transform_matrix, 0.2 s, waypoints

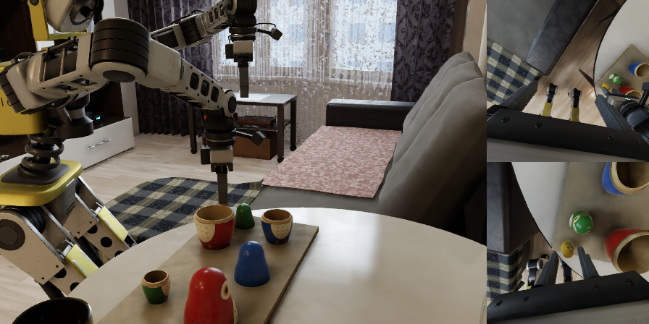R 419 -165 73, 0 0 -100, 9 -100 0, 37. L 472 40 278, 0 0 -100, 0 -100 0, 110. Base. Camera 490 -1098 458, -2 95 -31, 100 1 -3
right matrix: 0.996 0.085 -0.004 0.419 0.085 -0.996 0.000 -0.165 -0.004 0.000 -1.000 0.073; gripper: 0.037
left matrix: 1.000 0.000 0.001 0.472 0.000 -1.000 0.000 0.040 0.001 0.000 -1.000 0.278; gripper: 0.110
base: 0.000 0.000 0.000

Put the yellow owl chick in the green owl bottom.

right matrix: 0.996 0.085 -0.002 0.419 0.085 -0.996 0.001 -0.165 -0.002 -0.001 -1.000 0.063
